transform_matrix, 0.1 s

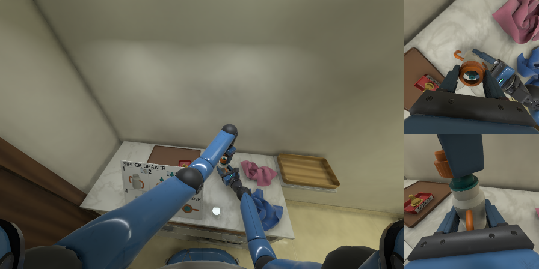R 593 -132 51, 88 38 -29, 39 -92 0, 57. L 596 -133 148, 0 0 -100, -77 -64 0, 55. Base. Camera 111 0 858, 69 0 -72, 0 -100 0
right matrix: 0.264 0.393 0.881 0.593 0.110 -0.920 0.377 -0.132 0.958 -0.003 -0.286 0.051; gripper: 0.057
left matrix: 0.640 -0.768 -0.004 0.596 -0.768 -0.640 -0.001 -0.133 -0.001 0.004 -1.000 0.148; gripper: 0.055
base: 0.000 0.000 0.000

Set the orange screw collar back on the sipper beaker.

right matrix: 0.265 0.393 0.881 0.593 0.110 -0.920 0.377 -0.132 0.958 -0.003 -0.287 0.051; gripper: 0.047
left matrix: 0.640 -0.768 -0.002 0.595 -0.768 -0.640 -0.002 -0.133 0.001 0.003 -1.000 0.140; gripper: 0.045
base: 0.000 0.000 -0.001
